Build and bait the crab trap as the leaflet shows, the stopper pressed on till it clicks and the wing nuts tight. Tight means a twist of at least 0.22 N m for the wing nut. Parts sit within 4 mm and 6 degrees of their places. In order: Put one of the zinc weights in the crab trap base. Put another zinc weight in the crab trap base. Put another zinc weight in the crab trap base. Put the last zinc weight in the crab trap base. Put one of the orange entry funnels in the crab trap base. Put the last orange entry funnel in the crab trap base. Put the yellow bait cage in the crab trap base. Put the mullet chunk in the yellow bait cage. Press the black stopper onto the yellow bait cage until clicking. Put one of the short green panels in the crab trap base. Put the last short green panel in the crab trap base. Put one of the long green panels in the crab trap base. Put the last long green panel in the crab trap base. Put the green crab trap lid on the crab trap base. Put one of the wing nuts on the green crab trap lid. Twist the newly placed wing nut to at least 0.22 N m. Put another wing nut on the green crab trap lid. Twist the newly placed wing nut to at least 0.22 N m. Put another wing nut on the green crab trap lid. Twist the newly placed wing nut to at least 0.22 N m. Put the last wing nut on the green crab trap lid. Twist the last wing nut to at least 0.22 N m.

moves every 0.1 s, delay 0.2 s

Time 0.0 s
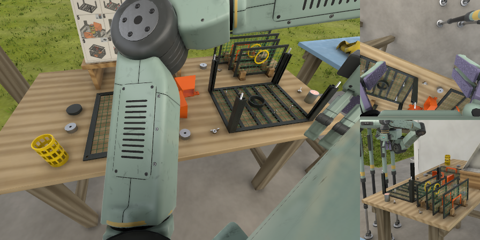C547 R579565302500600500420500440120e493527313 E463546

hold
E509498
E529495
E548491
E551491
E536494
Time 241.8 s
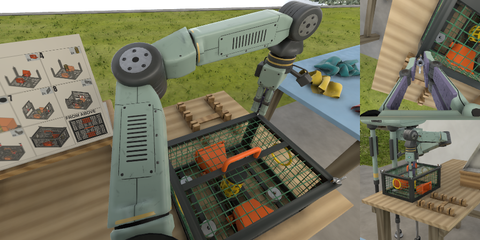C544 R568589352500600500433500426013e484545322 E476544

R500503500
R500506500500500500524
hold
hold
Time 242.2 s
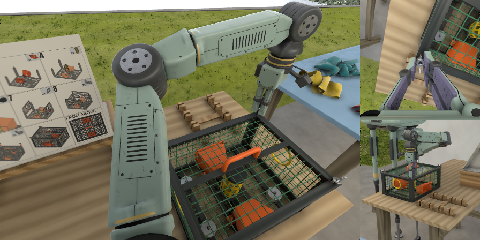C544 R568590352500600500430500428013e484546323 E476544

hold
hold
hold
R500500498
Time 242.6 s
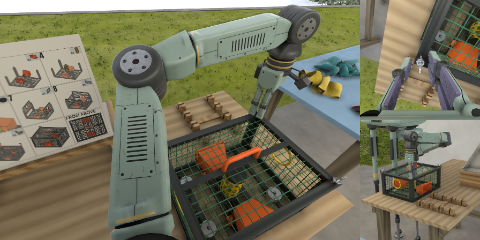C544 R568591352500600500430500428037e484546323 E476544

R504500486500497500500
R507501474500493500500
R497501471500492501500
R483500478500492500500
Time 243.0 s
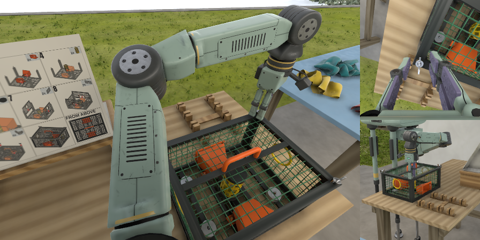C544 R569591349500600500431500427037e484546322 E476544

R473499493500492500500
R472499509499492500500
R482500522499492500500
R494501529500492500500
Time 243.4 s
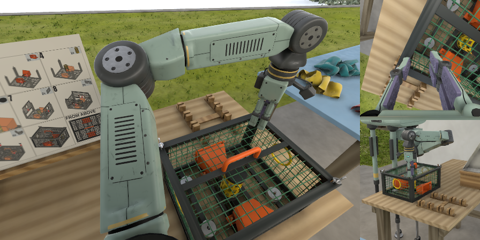C544 R563591341500600501441501420038e476543320 E476544

R512501525500492501500
R526500515500492501500
R531500498500492500500
R529500484501492500500
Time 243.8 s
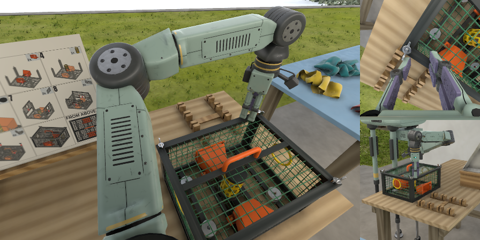C544 R561591351500600500451500413037e477544321 E476544

R517500473501493500500e507498500
R502500470500493500500e493506502
R484500478500492499500e479507500
R473500489500492499500
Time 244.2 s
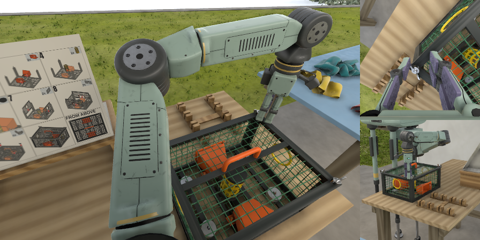C544 R571591346499600500461500408038e485543322 E476544

R471500506499492500500
R477500519499492500500
R494500527499492500500
R510500527500492501500
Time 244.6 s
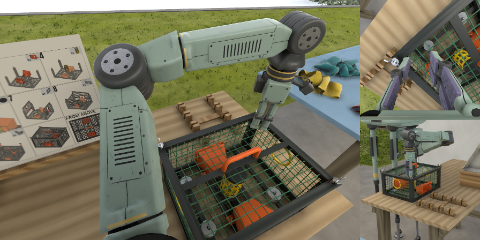C544 R563591341500600501472501404037e476545321 E476544

R525500518500492501500
R533500504500492500500
R530500488501492499500
R520500476501493500500
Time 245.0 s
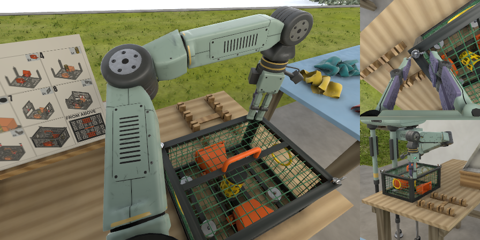C544 R565591351499600499484499401037e481545322 E476544

R503500471501493500500
R488500474500492499500
R475500488500492499500
R470500502499492500500
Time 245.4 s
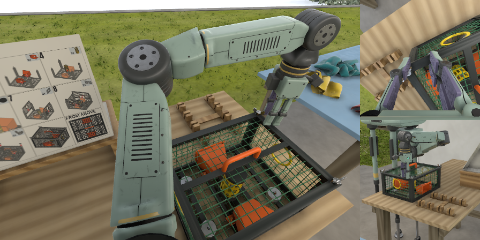C544 R573592343499600500495500400038e486543322 E476544

R477500517499492501500
R490500527500492500500
R507500528500492500500
R522500522500492501500
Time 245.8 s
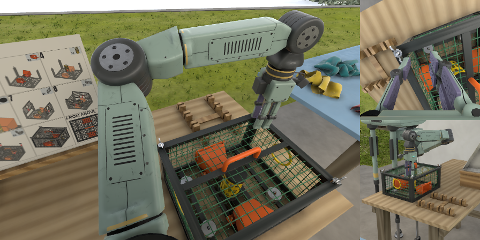C544 R563592343500600500507500400037e477542320 E476544

R532500507500492500500
R532500493501492500500
R521500479501493500500e513506504
R507500472501493499500e498509504
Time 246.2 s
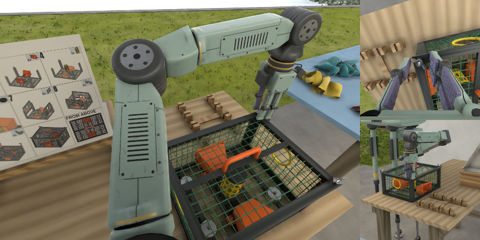C544 R570592351500600499520499402037e486543322 E476544

R490500474500492499500
R476500483500492500500
R471500499500492500500
R474500514499492500500
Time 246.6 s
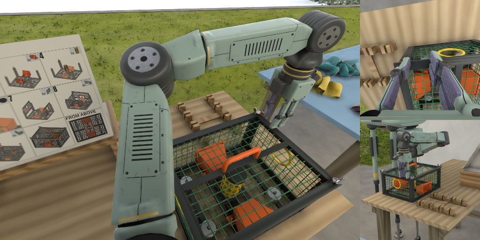C544 R574592341500600501531500405038e486545322 E476544

R488500526499492500500
R503501530500492501500
R519500522500492501500
R527500511500493500500
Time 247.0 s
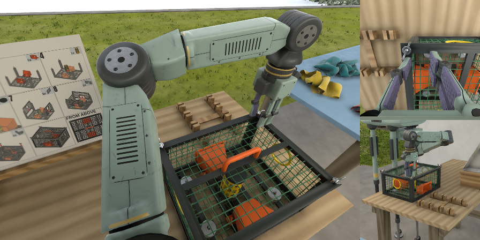C544 R565592345501600500541500409037e479544321 E476544

R520500504501496500500
R508500500501498500500
hold
hold
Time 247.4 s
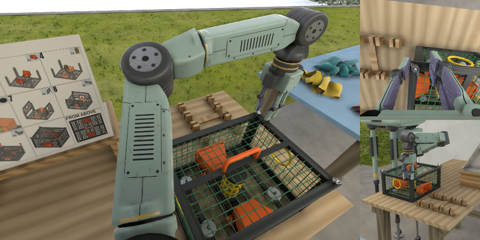C544 R573592352499600500550500413037e488545323 E476544

R490501500500501499488
R481501500
R485501500
R495500500
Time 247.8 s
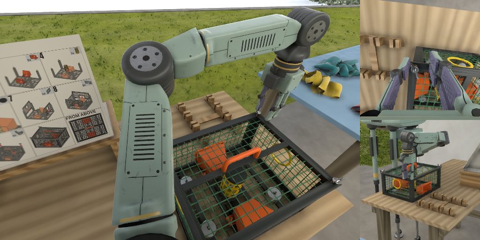C544 R571592351500600500550500414035e487545322 E476544

hold
R500500500500499500474
hold
R500500500500500500500
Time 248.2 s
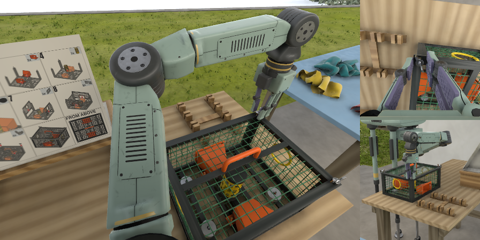C544 R568592351501600500550500413026e483545322 E476544

hold
hold
hold
R501500500500504500500
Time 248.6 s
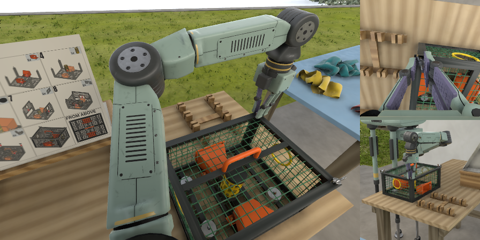C544 R568592352500600500551500414014e483545322 E476544

R501500500500523500500
R501500500500543500500
R500500500500553500500
R500500499500554500500
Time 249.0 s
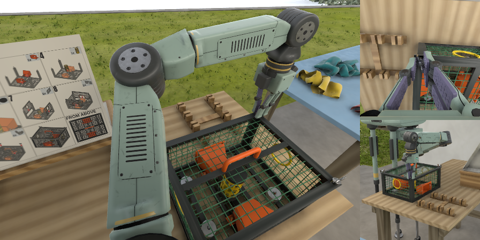C544 R568592352500600500539500408013e483545322 E476544

R500500499500554500500
R500500499500555500500
R500500499500554500500
R500500499500555500500
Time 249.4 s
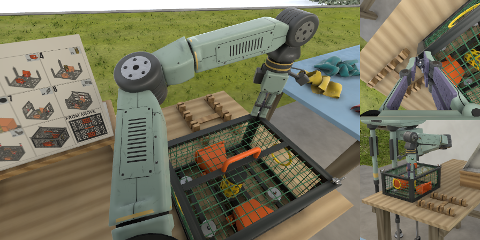C544 R568592352500600500461500408013e483551324 E476544

R500500499500554500500e500498499
R500500499501554500500
R500500500501554500500
R500500500500552500500e500503501
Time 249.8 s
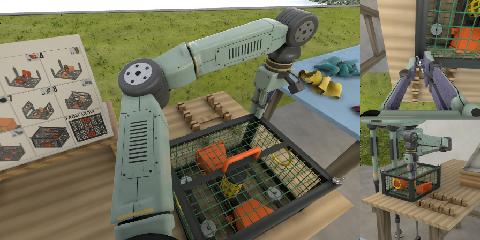C544 R568592352501600500406501465013e484553325 E476544

R500500500500533500500
hold
hold
R500500500500502501500
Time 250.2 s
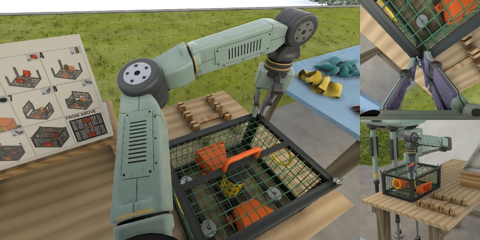C544 R568592352501600500404501529013e484554326 E476544

hold
R500500500500502501526
hold
hold
hold
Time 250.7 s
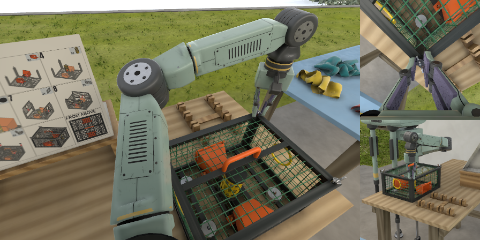C544 R568592352501600500405501531016e484554326 E476544

hold
hold
hold
hold
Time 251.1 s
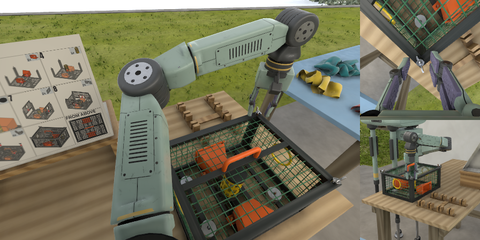C544 R568592352500600500405500532039e484554326 E476544

R499484499
R498469497500500500512
R491461485
R483464473500500500524
R477469468
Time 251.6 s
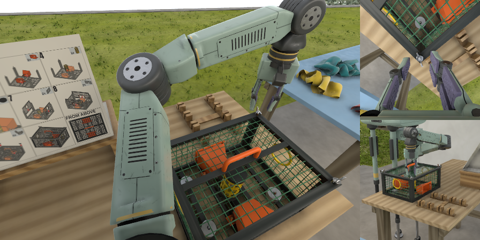C544 R567584350501600500405501532040e485551325 E476544

R477475467500500500520
R481481471
R486487479
R493493489
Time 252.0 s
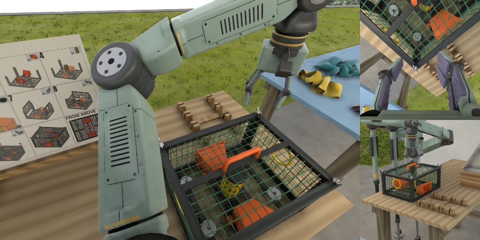C544 R558571337501600501405501532070e476544320 E476544

R498498496
hold
hold
hold
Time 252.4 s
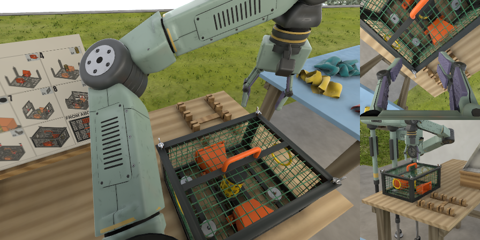C544 R556568333501600501405501532070e473542318 E476544

hold
hold
hold
hold
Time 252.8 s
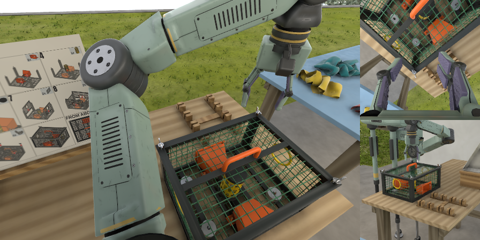C544 R556568333501600500405500532070e473542319 E476544

hold
hold
hold
hold
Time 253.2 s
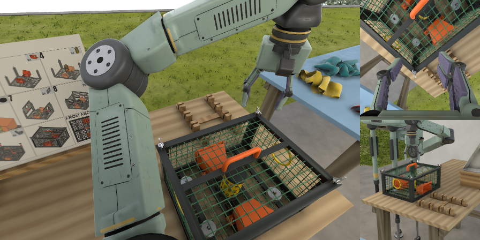C544 R556569333501600500405500532070e473542319 E476544

done
